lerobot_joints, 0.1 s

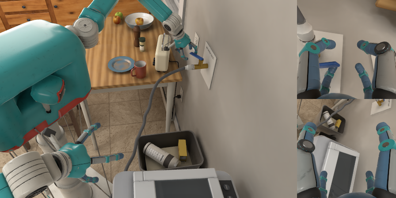R joints 65 48 -40 103 110 -72 39, 431 -59 1194, -10 75 -65, 92 32 23, 126, tips 0 -73 123, 72 0 123, 0 72 123, -72 0 123. L joints 64 123 -101 107 75 -38 23, 277 726 1038, 28 39 -88, -93 -12 -35, 58, tips 0 35 123, 35 0 123, 0 -36 124, -35 0 123. Torso joints 543. Camera 765 -259 1740, -44 57 -69, 80 60 -1
{"right_j1.pos": 65.4, "right_j2.pos": 47.6, "right_j3.pos": -40.4, "right_j4.pos": 103.1, "right_j5.pos": 110.2, "right_j6.pos": -71.7, "right_j7.pos": 38.8, "right_grip.pos": 100, "right_thumb_x.pos": 0.0, "right_thumb_y.pos": -72.5, "right_thumb_z.pos": 123.2, "right_index_x.pos": 72.4, "right_index_y.pos": 0.0, "right_index_z.pos": 123.3, "right_middle_x.pos": 0.0, "right_middle_y.pos": 72.4, "right_middle_z.pos": 123.3, "right_ring_x.pos": -72.4, "right_ring_y.pos": 0.0, "right_ring_z.pos": 123.3, "left_j1.pos": 64.4, "left_j2.pos": 123.3, "left_j3.pos": -101.1, "left_j4.pos": 106.5, "left_j5.pos": 75.0, "left_j6.pos": -37.6, "left_j7.pos": 23.1, "left_grip.pos": 46, "left_thumb_x.pos": 0.0, "left_thumb_y.pos": 34.8, "left_thumb_z.pos": 123.1, "left_index_x.pos": 35.0, "left_index_y.pos": 0.0, "left_index_z.pos": 123.0, "left_middle_x.pos": 0.0, "left_middle_y.pos": -36.5, "left_middle_z.pos": 123.7, "left_ring_x.pos": -34.6, "left_ring_y.pos": 0.0, "left_ring_z.pos": 122.9, "t1.pos": 543.4}

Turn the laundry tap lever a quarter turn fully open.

{"right_j1.pos": 65.4, "right_j2.pos": 47.6, "right_j3.pos": -40.3, "right_j4.pos": 103.1, "right_j5.pos": 110.2, "right_j6.pos": -71.7, "right_j7.pos": 38.8, "right_grip.pos": 100, "right_thumb_x.pos": 0.0, "right_thumb_y.pos": -72.5, "right_thumb_z.pos": 123.2, "right_index_x.pos": 72.3, "right_index_y.pos": 0.0, "right_index_z.pos": 123.3, "right_middle_x.pos": 0.0, "right_middle_y.pos": 72.3, "right_middle_z.pos": 123.3, "right_ring_x.pos": -72.3, "right_ring_y.pos": 0.0, "right_ring_z.pos": 123.3, "left_j1.pos": 64.5, "left_j2.pos": 123.8, "left_j3.pos": -100.0, "left_j4.pos": 111.1, "left_j5.pos": 70.7, "left_j6.pos": -42.0, "left_j7.pos": 33.3, "left_grip.pos": 44, "left_thumb_x.pos": 0.0, "left_thumb_y.pos": 34.8, "left_thumb_z.pos": 123.1, "left_index_x.pos": 34.7, "left_index_y.pos": 0.0, "left_index_z.pos": 123.0, "left_middle_x.pos": 0.0, "left_middle_y.pos": -33.4, "left_middle_z.pos": 122.6, "left_ring_x.pos": -34.8, "left_ring_y.pos": 0.0, "left_ring_z.pos": 122.8, "t1.pos": 543.4}
